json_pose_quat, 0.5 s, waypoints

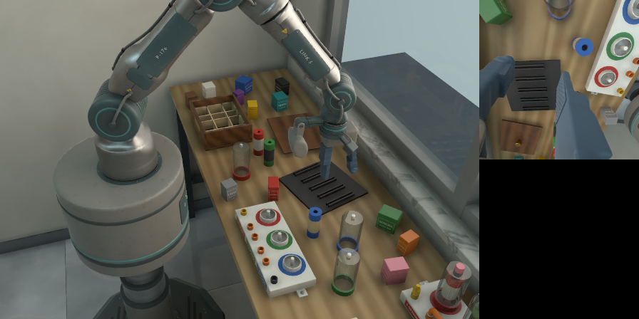R 559 -58 180, -1 1 -100, -99 -12 1, 61. Base. Camera 249 -1014 1000, 6 78 -62, 100 -9 -1
{"arm": {"position": [0.559, -0.058, 0.180], "rotation": [0.000, 0.748, -0.664, -0.006], "gripper": 0.061}, "base": [0.000, 0.000, 0.000]}

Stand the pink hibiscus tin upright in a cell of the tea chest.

{"arm": {"position": [0.650, -0.246, 0.171], "rotation": [0.003, 0.736, -0.677, -0.003]}}
